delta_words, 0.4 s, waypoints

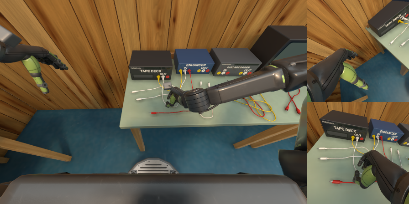R 72 446 326, -42 90 8, 26 3 97, 7, tips 17 31 107, 18 63 108, 7 44 74, -10 40 67, -22 39 59. L -340 249 286, 0 100 0, 0 0 -100, 96, tips 15 12 123, 21 -106 124, 4 -106 125, -13 -107 122, -28 -104 102. Base. Head 0 54. Camera 1326, 0 81 59, 100 0 0

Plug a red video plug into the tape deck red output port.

R left 30 down 12 near 42 tipaway 2 ccw 14 tipright 2 open 1t500500500i499499500m500500500l500500500 L right 0 tipaway 0 E499500
